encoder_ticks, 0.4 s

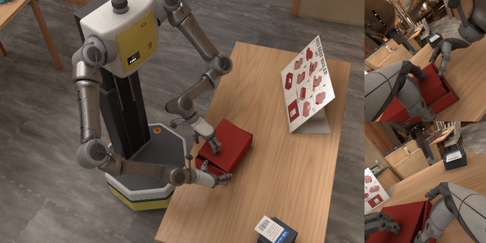R joints 47 51 -85 87 20 4 123, 646 -108 85, -16 85 -50, 98 6 -20, 104, tips 9 -7 133, 26 114 134, 7 113 136, -11 43 71. L joints 45 15 -76 106 4 -101 93, 543 -61 112, 9 1 -100, -99 -12 -9, 84, tips 10 -1 134, 26 -100 135, 7 -102 135, -11 -43 72. Torso joints 826. Base. Camera 1189 -866 1592, -43 45 -78, 76 64 -5
2583,2630,1077,3040,2279,2099,3447,104,9,-7,133,26,114,134,7,113,136,-11,43,71,2556,2216,1186,3254,2090,901,3111,84,10,-1,134,26,-100,135,7,-102,135,-11,-43,72,826,0,0,2048

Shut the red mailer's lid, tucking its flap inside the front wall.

2625,2696,1033,3051,2297,2159,3465,104,8,-10,133,26,113,134,7,112,136,-11,43,71,2549,2213,1201,3234,2154,922,3104,82,11,-1,134,26,-101,135,7,-95,136,-11,-43,72,826,0,0,2048
